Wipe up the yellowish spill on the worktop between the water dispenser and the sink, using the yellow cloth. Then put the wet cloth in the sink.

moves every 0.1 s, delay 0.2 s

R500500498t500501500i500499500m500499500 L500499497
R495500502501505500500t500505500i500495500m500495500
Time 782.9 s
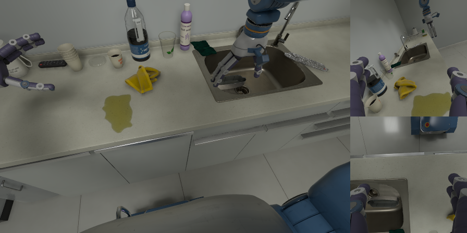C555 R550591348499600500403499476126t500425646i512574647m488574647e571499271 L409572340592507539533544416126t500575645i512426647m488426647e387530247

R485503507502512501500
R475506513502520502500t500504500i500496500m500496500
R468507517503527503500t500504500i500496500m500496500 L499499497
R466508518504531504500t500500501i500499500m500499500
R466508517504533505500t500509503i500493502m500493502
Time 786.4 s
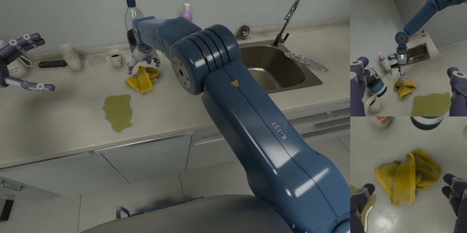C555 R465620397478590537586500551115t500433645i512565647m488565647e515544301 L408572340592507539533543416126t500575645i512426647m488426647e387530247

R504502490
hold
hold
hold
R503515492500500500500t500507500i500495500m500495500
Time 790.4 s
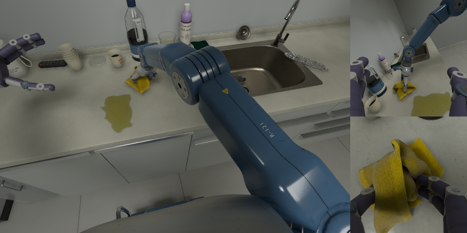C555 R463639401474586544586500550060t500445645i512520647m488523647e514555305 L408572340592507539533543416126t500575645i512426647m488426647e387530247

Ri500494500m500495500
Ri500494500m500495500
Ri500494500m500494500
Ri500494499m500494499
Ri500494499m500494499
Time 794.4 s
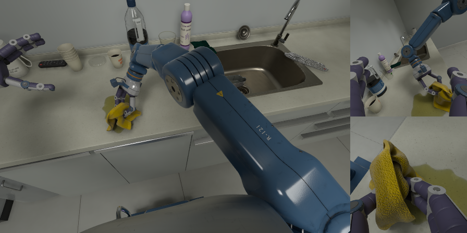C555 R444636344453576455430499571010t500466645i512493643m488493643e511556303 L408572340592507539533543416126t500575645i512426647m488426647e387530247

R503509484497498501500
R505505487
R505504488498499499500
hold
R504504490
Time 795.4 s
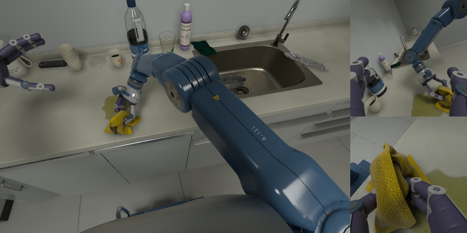C555 R444640341453574452429501570010t500466645i512493643m488493642e510559304 L408572340592507539533543416126t500575645i512426647m488426647e387530247

R501503504502508497500
R500502505502509497500
R499503506502509498500
R499503507502509498500
R499502508502510498500
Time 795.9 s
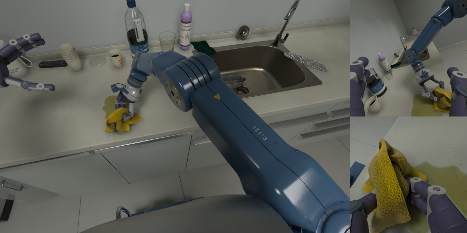C555 R442640346450577460438501579010t500466645i512493643m488493643e510558304 L408572340592507539533543416126t500575645i512426647m488426647e387530247

R499502509502510498500
R499502509502510498500
R499502509502511498500
R499501509503512499500
R498501509502512499500
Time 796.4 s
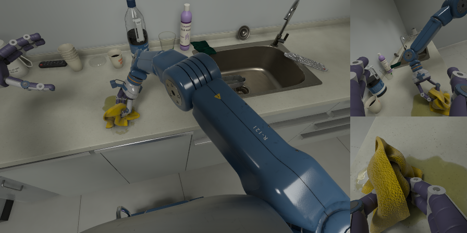C555 R441640353448580470452502588010t500466644i512493643m488494643e511558304 L408572340592507539533543416126t500575645i512426647m488426647e387530248

R498501509502511499500
R498501509502512499500
R499501509501513499500
R499501509501513499500
R499501509501512500500
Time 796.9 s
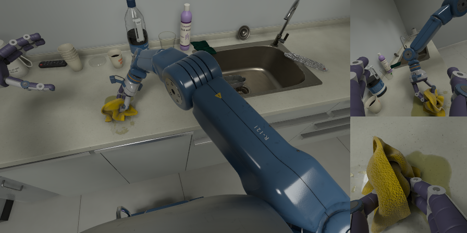C555 R440640360445581482470501595010t500467644i512493643m488494644e511557304 L408572340592507539533543416126t500575645i512426647m488426647e387530247

R499500509501512500500
R499501509501513500500
R499501509502513501500
R499500508502513501500
R499500508501512501500
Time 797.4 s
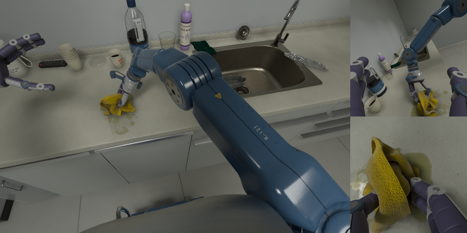C555 R438640367443582493490502600009t500467644i512493643m488494644e511557304 L408572340592507539533543416126t500575645i512426647m488426647e387530247

R499501509501512502500
R500501509501513502500
R500500508501513502500
R500500508501512503500
R500501508501512503500
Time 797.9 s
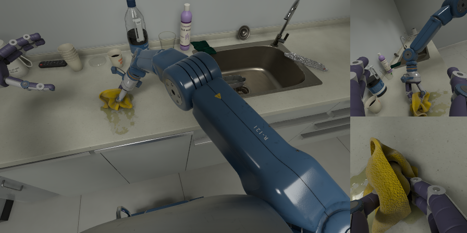C555 R437640375441580507513501599009t500468644i512493643m488495644e511558304 L408572340592507539533543416126t500575645i512426647m488426647e387530247

R500501507501512503500
R500501507502512503500
R500501505502510503500
R501501503502508503500
R502501500501506502500
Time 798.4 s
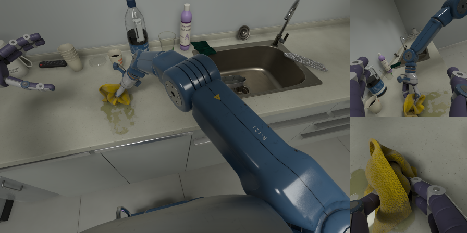C555 R436640381440578518530501595009t500468644i512493643m488495644e511559304 L408572340592507539533543416126t500575645i512426647m488426647e387530247

hold
hold
hold
hold
R501501493501500501500
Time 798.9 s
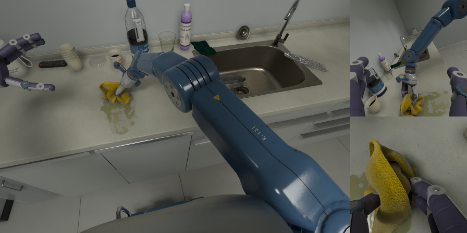C555 R436640384440577522535501594009t500468644i512493643m488495644e510559304 L408572340592507539533543416126t500575645i512426647m488426647e387530248

R496501491502498503500
R491501489503496506500
R488502487503495508500m500482488
R487502486503495509500
R487502485503495510500
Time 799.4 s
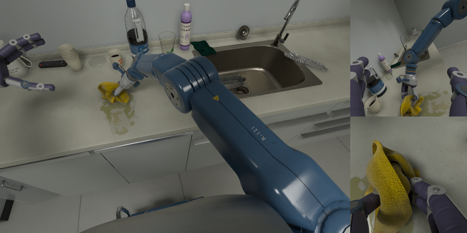C555 R433640383435573522531500595009t500469644i512493643m488495644e510560304 L408572340592507539533543416126t500575645i512426647m488426647e387530247

R487502484503495510500
R489502482502494509500
R491501479502492507500
R493501477501491505500
R495501476501490504500
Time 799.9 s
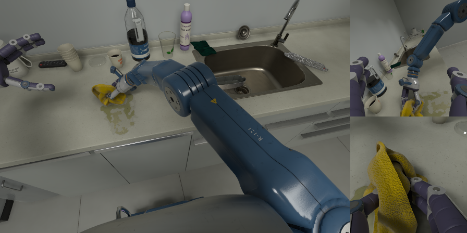C555 R426640379423561518522500597009t500468644i512493643m488495644e510564304 L408572340592507539533543416126t500575645i512426647m488426647e387530247

R498501475501490503500
R500502474500490502500
R500502474500490501500
R501501474500489500500
R502501474500489500500
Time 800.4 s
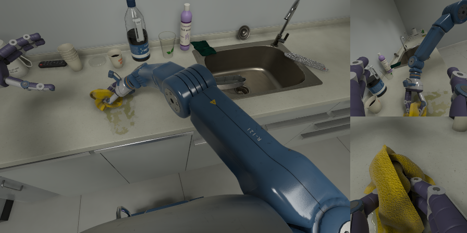C555 R423640371418557506507499600009t500468644i512493643m488494643e510565304 L408572340592507539533543416126t500575645i512426647m488426647e387530247

R503502474500489500500
R505502474500489499500
R507502474500489498500
R508503474500488497500
R509503474499488497500
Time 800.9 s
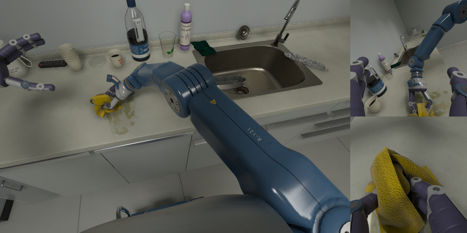C555 R424640363419558492490499599009t500468644i512493643m488494643e510565304 L408572340592507539533543416126t500575645i512426647m488426647e387530247

R510504475499489497500
R511504475500489497500
R511505474500488497500
R512505474499488497500
R513505475499488497500
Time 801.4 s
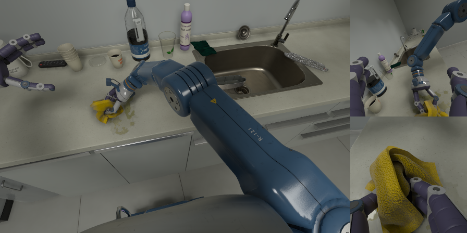C555 R427640355425562478470498595008t500468644i512493642m488494643e510563304 L408572340592507539533543416126t500575645i512426647m488426647e387530247

R514505475499488497500
R515506475499489498500
R515506475499489498500
R515506474499489498500
R515506475499489498500
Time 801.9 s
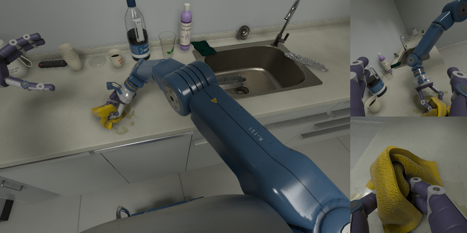C555 R431640349431564466455498589008t500468644i512492642m488494643e510563304 L408572340592507539533543416126t500575645i512426647m488426647e387530247

R514505476499490499500
R515505476499490500500
R515505477499490499500
R515505478499489499500
R516505480500488498500
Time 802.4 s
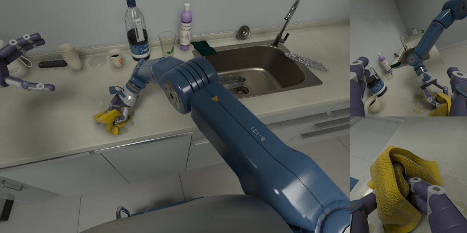C555 R436640341438565455440498580008t500468644i512492642m488494643e510560303 L408572340592507539533543416126t500575645i512426647m488426647e387530247

R517505482500488497500m500484490
R517505485501489496500
R515505487501492496500
R511505489501495497500i500486492
hold
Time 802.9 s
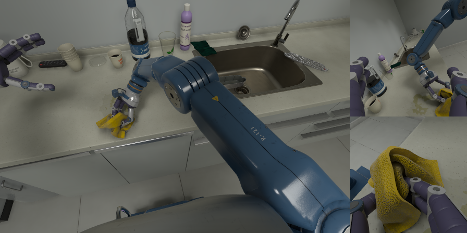C555 R442640338449568448428498569008t500468644i512492641m488494643e510560304 L409572340592507539533543416126t500575645i512426647m488426647e387530247

hold
hold
hold
hold
hold
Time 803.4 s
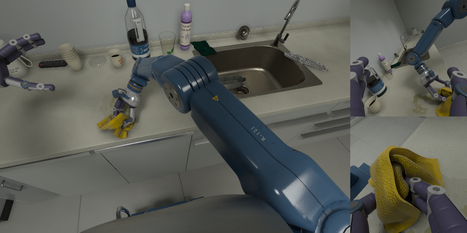C555 R443640337450569447426499568008t500468644i512492641m488494643e510560303 L408572340592507539533543416126t500575645i512426647m488426647e387530247

hold
hold
hold
R506504492499500500500
R510503495499503499500
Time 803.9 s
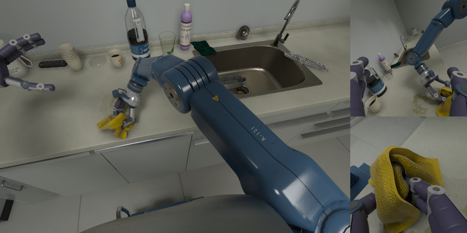C555 R443640337451569447426499568008t500468644i512492641m488494643e510560303 L409572340592507539533543416126t500575645i512426647m488426647e387530247

R513502499500506499500
R517503500501510499500
R518504501501513499500
R518504503502513497500
R518504507503512495500
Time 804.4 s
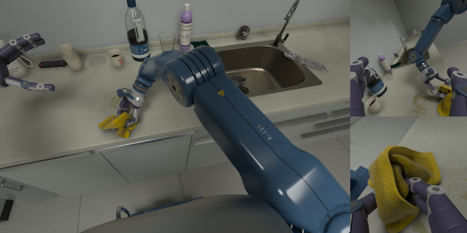C555 R447640339445570454435500576008t500468644i512491642m488494643e511554303 L408572340592507539533543416126t500575645i512426647m488426647e387530247

R516504510504510494500m500483489
R513504513504509493500
R509504515505507492500
R505503517505505492500
R502502518505505492500
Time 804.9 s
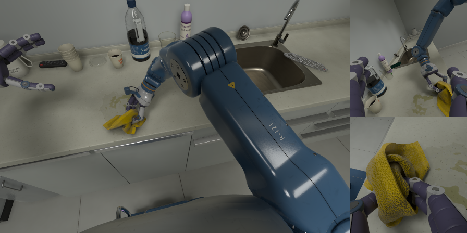C555 R454640345444576468451501587008t500468644i512491642m488494644e513545302 L408572340592507539533544416126t500575645i512426647m488426647e387530248

R500502519505506492500
R499502518504507492500
R498502517504507493500
R497502517504507492500
R497502517505507492500
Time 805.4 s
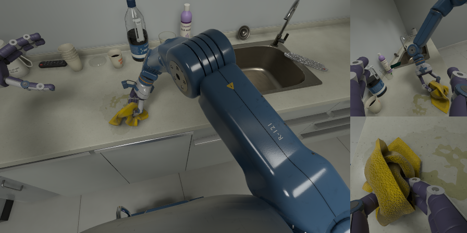C555 R454640354452585477459501591008t500468644i512491642m488495644e513546302 L408572340592507539533543416126t500575645i512426647m488426647e387530248

R497502517504508492500
R498503515503511492500
R500503514503515493500
R501504513502518494500
R501503512502520496500
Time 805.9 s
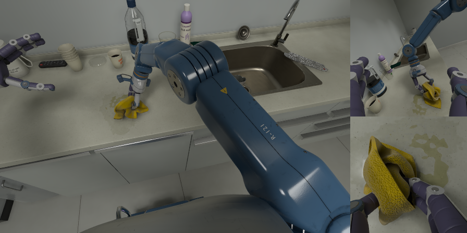C555 R453640364462592487473502596008t500468644i512490642m488495644e512551303 L408572340592507539533543416126t500575645i512426647m488426647e387530248

R502502512502521498500
R502503512502521499500
R501503511502521500500
R501502511502521501500
R499503511502519502500
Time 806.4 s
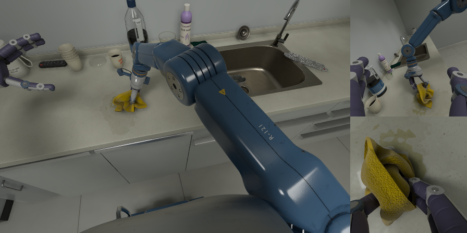C555 R453640372465594500506502600007t500468644i512490642m488495644e512553303 L408572340592507539533543416126t500575645i512426647m488426647e387530248

R494503509502515504500
R488503506503510507500
R484503501504504509500
R482502497504499509500
R481502494504497510500i500487491
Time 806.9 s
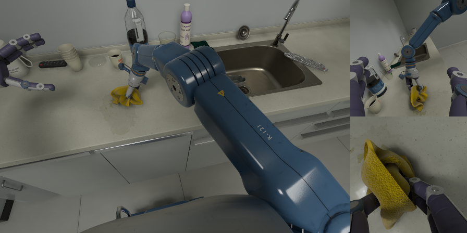C555 R448640379458590512530501595007t500469644i512491642m488495644e511555303 L408572340592507539533543416126t500575645i512426647m488426647e387530247

R481502493503496510500
R481501491503496510500
R481501489503495510500
R482501487503495511500
R484500485502494510500
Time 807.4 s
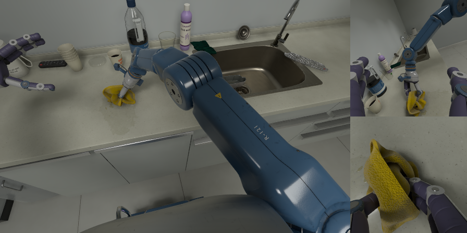C555 R439640379445582513524501597007t500469644i512491642m488494644e511557304 L408572340592507539533543416126t500575645i512426647m488426647e387530247

R487500482502492508500
R491500478501489506500
R497500475500487503500
R501501474500485500500
R503501473500485499500
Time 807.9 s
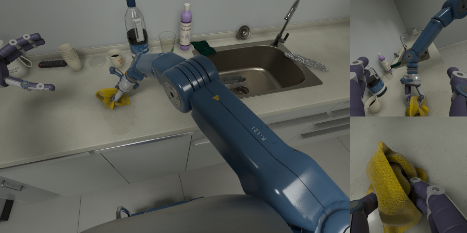C555 R432640373434574506510500600007t500469644i512492643m488494643e510559303 L408572340592507539533543416126t500575645i512426647m488426647e387530247

R504502473499486500500
R505503475499488500500
R505503479499491500500
R505503483
R504503486499497500500m500484490
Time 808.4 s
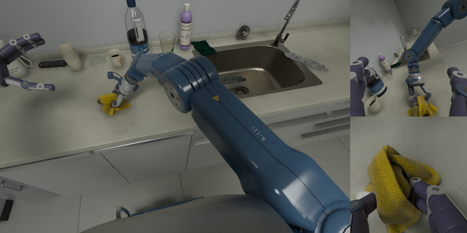C555 R432640365434575492488500599007t500468644i512492642m488494643e510560303 L408572340592507539533543416126t500575645i512426647m488426647e387530247

hold
hold
hold
R512491495500502500500
R523484498500505499500
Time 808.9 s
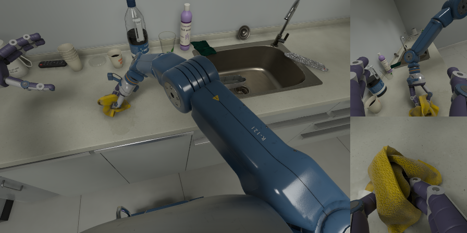C555 R433640364434575490485500599007t500468644i512492642m488494643e510560303 L408572340592507539533543416126t500575645i512426647m488426647e387530247

R534474502499508499500
R541468504498511499500
R545463508498514498500
R546464507498515497500
R548466509497518497500
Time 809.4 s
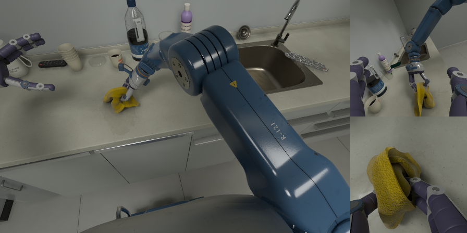C555 R447630368435576499500502600007t500469644i512492642m488494643e514544301 L408572340592507539533543416126t500575645i512426647m488426647e387530247

R550467510497520497500t500525492
R551472510497521497500
R553474511496522497500
R554478512496523496500m500482488
R554481513496524496500
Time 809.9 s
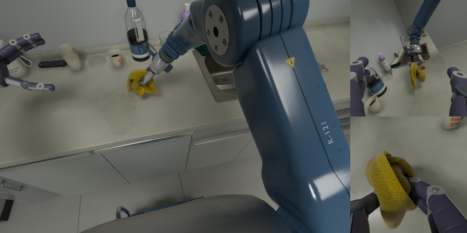C555 R473614375441580516534506594007t500470644i512492642m488495644e526524295 L408572340592507539533543416126t500575645i512426647m488426647e387530247

R556484513497525496500
R556487514497525496500
R556490514496525496500
R557493514496526495500
R559496515496526495500
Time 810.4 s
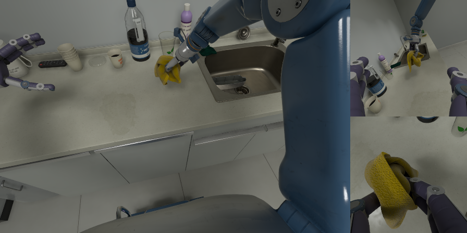C555 R501606383456584532569509572006t500470644i512492643m488496645e542513292 L408572340592507539533543416126t500575645i512426647m488426647e387530247

R559497516497526495500
R560498516497525495500
R560498515497524495500
R560498515497523496500
R560498516497523496500
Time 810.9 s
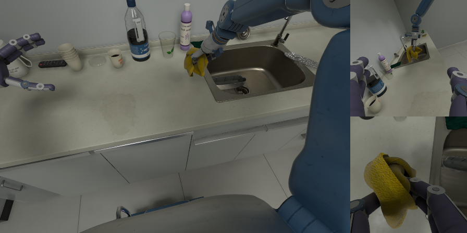C555 R531605391477589540593507537006t500471644i512492643m488496645e558512293 L408572340592507539533543416126t500575645i512426647m488426647e387530247

R561498515497522496500
R561499514497520495500
R560503514498518496500
R559511514498517496500
R552524512499514497500
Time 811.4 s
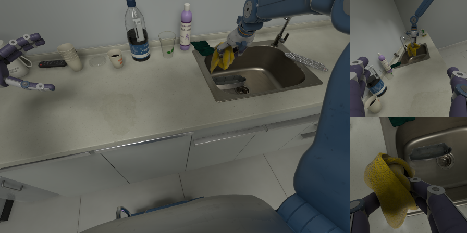C555 R560606400496592539600503503006t500471643i512492643m488496645e571518297 L408572340592507539533543416126t500575645i512426647m488426647e387530247

R542537510500510498500t500523492
R529549507501507498500
R516554503
R508557500
R504558499
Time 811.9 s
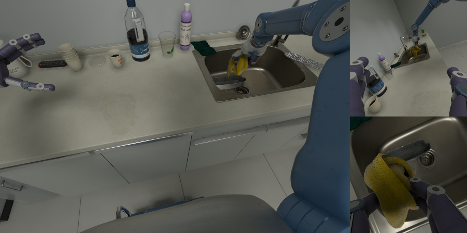C555 R581624407505593537599501486006t500471643i512492643m488496645e577532306 L408572340592507539533543416126t500575645i512426647m488426647e387530247

R502559499
R502558499
R502555498
R501551497
R501544497
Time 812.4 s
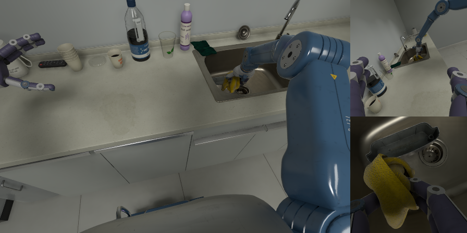C555 R582655409506593537599500485006t500471643i512492643m488496645e574552315 L408572340592507540533543416126t500575645i512426647m488426647e387530247

R501536496502501500500
R501529494503501500500
R501520494504501499500
R502508494
R502500494
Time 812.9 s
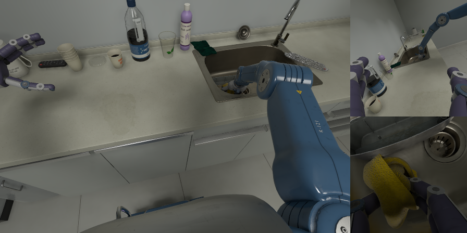C555 R582676409506592539599500485006t500471643i512492643m488496645e570571318 L408572340592507539533543416126t500575645i512426647m488426647e387530247

R502497494
hold
R501498493500501500500
Rt500519494i500491494m500486491
Rt500503500i500517504m500512501
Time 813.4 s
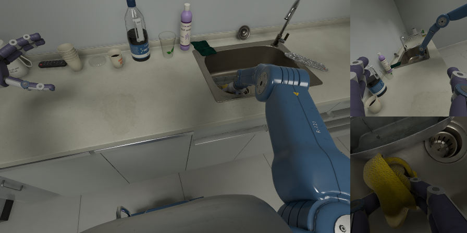C555 R582678410506591541599500485006t500471643i512492643m488496645e570574318 L408572340592507539533543416126t500575645i512426647m488426647e387530247

Rt500484502i500544505m500539503
Rt500477502i500549504m500545502
Rt500475501i500541501m500541500
Rt500487500i500527498m500527498
Rt500496500i500514498m500513498
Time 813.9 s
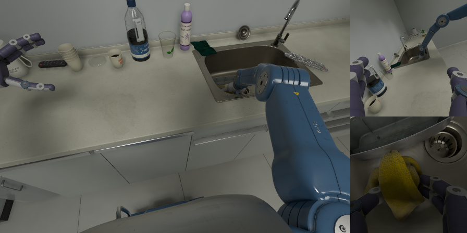C555 R582677410506591541599500484059t500456646i512532648m488532649e570573318 L408572340592507539533543416126t500575645i512426647m488426647e387530247

hold
Rt500501500i500502500
hold
R501495493
R501488493
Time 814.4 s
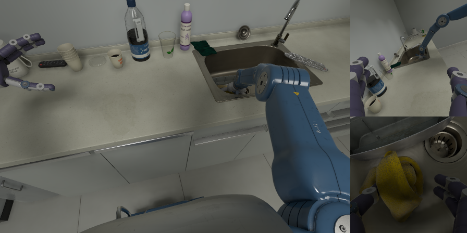C555 R582677410506591541599500484085t500448645i512551647m488550647e570573318 L408572340592507539533543416126t500575645i512426647m488426647e387530247

R502479492
R502471490
R501463490
R501455490499501499500
R502449489498501499500
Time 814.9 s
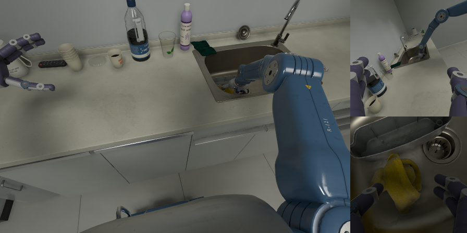C555 R582669408506591541599501485085t500449645i512551647m488550647e572565317 L408572340592507539533543416126t500575645i512426647m488426647e387530247

R502445488498501500500
R501442486498501500500
R501443485498501500500
R501444485498501499500
R501445484498501499500
